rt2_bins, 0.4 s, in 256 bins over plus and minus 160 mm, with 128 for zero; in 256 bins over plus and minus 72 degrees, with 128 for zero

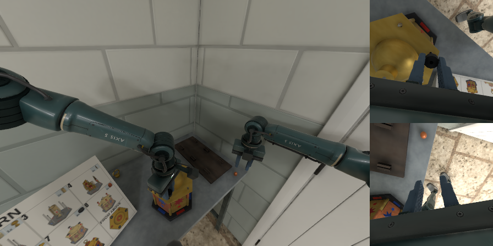R 479 -283 162, 0 0 -100, -48 -88 0, 31. L 370 33 184, 0 -1 -100, -83 55 -1, 23. Base. Camera 119 -6 619, 85 -6 -53, -7 -100 0

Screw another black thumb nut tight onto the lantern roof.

0 128 128 128 128 128 128 183 130 130 120 129 128 128 225 128 128 128
